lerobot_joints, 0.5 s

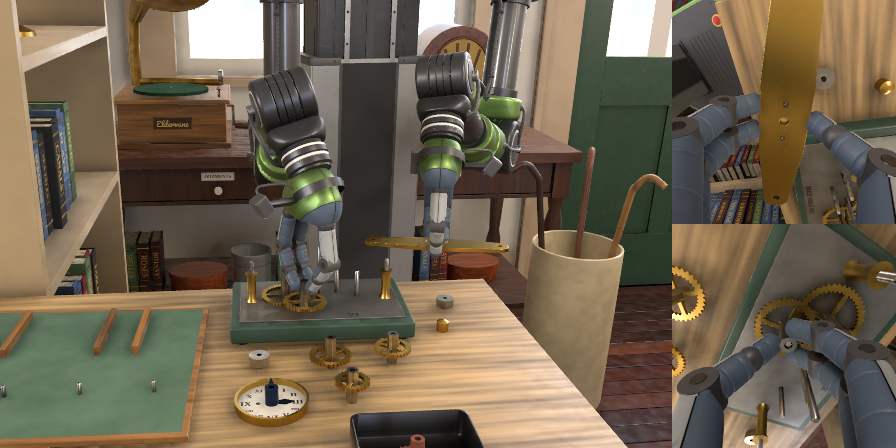R joints 16 -5 126 19 -90 150, 445 -292 72, -5 -4 -100, -94 -33 6, 3, tips 0 -11 145, 12 10 147, -12 8 147. L joints -46 5 119 -12 -87 -165, 398 -79 88, -2 2 -100, 88 -47 -3, 32, tips 0 25 145, 12 -24 146, -12 -24 146. Torso joints 642. Base. Camera 1266 -558 441, -89 33 -32, 34 94 2
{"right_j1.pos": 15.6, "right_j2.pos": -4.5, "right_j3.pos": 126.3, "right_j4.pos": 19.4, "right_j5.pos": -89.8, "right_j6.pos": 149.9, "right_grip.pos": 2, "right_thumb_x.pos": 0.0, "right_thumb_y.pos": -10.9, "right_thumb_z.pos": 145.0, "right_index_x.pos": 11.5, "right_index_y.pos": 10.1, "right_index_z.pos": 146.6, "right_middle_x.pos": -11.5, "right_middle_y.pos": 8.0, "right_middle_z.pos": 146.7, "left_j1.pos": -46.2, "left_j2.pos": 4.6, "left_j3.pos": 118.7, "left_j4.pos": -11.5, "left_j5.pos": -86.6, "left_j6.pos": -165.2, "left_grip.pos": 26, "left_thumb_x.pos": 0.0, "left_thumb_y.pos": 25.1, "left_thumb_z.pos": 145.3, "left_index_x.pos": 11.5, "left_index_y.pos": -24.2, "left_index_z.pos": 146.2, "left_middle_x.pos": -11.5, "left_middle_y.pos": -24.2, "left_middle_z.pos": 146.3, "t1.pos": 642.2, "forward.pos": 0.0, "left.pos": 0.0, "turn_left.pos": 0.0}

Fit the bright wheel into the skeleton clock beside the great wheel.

{"right_j1.pos": 15.6, "right_j2.pos": -4.6, "right_j3.pos": 126.4, "right_j4.pos": 19.4, "right_j5.pos": -89.8, "right_j6.pos": 149.9, "right_grip.pos": 8, "right_thumb_x.pos": 0.0, "right_thumb_y.pos": -14.8, "right_thumb_z.pos": 145.3, "right_index_x.pos": 11.5, "right_index_y.pos": 14.1, "right_index_z.pos": 146.9, "right_middle_x.pos": -11.5, "right_middle_y.pos": 12.3, "right_middle_z.pos": 146.9, "left_j1.pos": -46.2, "left_j2.pos": 4.6, "left_j3.pos": 118.8, "left_j4.pos": -11.5, "left_j5.pos": -86.7, "left_j6.pos": -165.2, "left_grip.pos": 14, "left_thumb_x.pos": 0.0, "left_thumb_y.pos": 6.4, "left_thumb_z.pos": 138.5, "left_index_x.pos": 11.5, "left_index_y.pos": -8.5, "left_index_z.pos": 141.4, "left_middle_x.pos": -11.5, "left_middle_y.pos": -8.9, "left_middle_z.pos": 141.9, "t1.pos": 642.4, "forward.pos": 0.1, "left.pos": 0.0, "turn_left.pos": 0.0}
